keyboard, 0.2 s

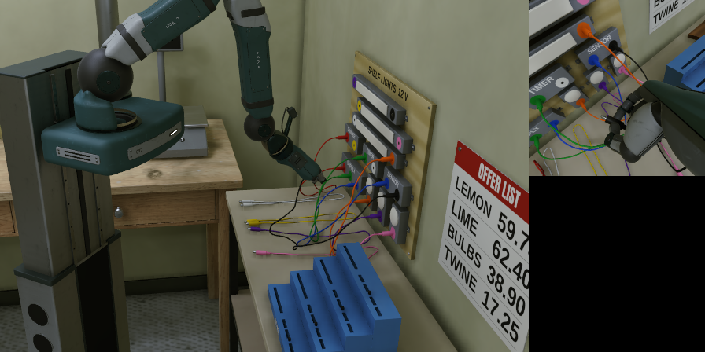R 144 642 1460, 29 60 74, 67 43 -61, 0, tips 18 36 106, 19 55 108, 6 45 62. Base. Camera 854, 1 41 91, 100 -2 0

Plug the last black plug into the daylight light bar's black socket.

> d23 r44 s6 i3 e7 j5
